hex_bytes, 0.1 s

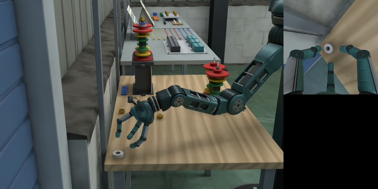R -61 587 1118, -54 84 -9, 82 54 17, 57, tips 0 -37 153, 32 18 152, -32 18 153. Base. Camera 650, 0 35 94, 100 1 0

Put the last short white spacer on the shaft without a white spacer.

7D87C88338187FE7DA9D0800800800800800800800800800800800800
